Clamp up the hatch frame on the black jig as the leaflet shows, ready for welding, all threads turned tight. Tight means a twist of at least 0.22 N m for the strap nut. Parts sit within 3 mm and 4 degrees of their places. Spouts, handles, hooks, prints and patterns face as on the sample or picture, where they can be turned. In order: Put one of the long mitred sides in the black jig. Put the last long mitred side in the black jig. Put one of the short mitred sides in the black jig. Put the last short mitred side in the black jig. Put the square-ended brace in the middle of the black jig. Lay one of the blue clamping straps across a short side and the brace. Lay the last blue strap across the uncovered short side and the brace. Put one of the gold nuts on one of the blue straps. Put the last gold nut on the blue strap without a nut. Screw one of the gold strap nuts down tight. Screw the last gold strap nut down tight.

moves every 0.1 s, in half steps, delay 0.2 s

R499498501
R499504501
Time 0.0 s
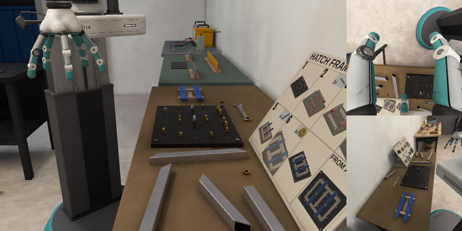C520 R435534439500600500577500564158t500410647i585472647m553573647r447573647l415472647e425398509

R499516501e500518500
R499532501e500534503
R499544501e500544500
R499552501e502546493
R499546501e500544497
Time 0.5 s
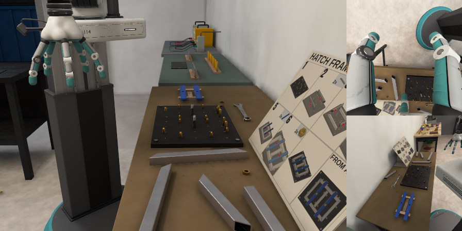C520 R435540439500600500577500564158t500410647i585472647m553573647r447573647l415472647e425402509

R499540501e500542500
R500538503e499540501
R498538504e499540501
R497532503e500538506
R499518501e498528510
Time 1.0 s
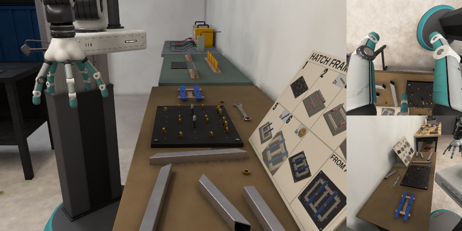C520 R435552439500600500577500564158t500410647i585472647m553573647r447573647l415472647e425414508

hold
hold
hold
hold
hold
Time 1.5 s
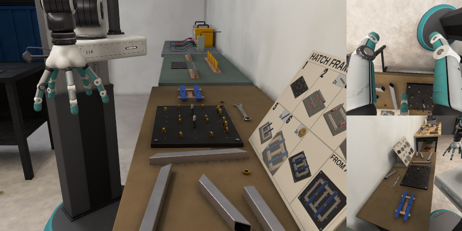C520 R435556439500600500577500564158t500410647i585472647m553573647r447573647l415472647e425420509

B502498500
B510493500
B520486500
B530479500
B538473500
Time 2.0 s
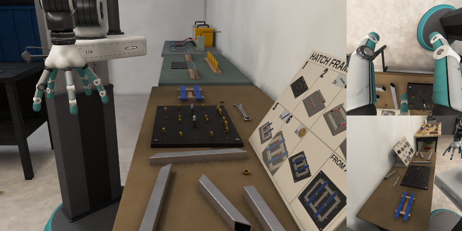C520 R435555437500600500577500564158t500410647i585472647m553573647r447573647l415472647e425420507

B544469499
B546467499
B546467500
B545469500
B541472500
